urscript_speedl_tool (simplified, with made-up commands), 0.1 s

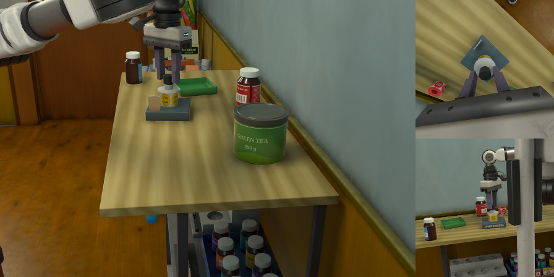R -92 297 1095, 0 100 1, -81 0 59, 36. Base. Camera 394, 0 39 92, 100 -1 0

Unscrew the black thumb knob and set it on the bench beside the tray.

speedl(in_tool([0.007, -0.001, 0.004, 0.06, -0.03, 2.01]), a=5)
rq_move(171)
set_base([0.000, 0.000, 0.00])
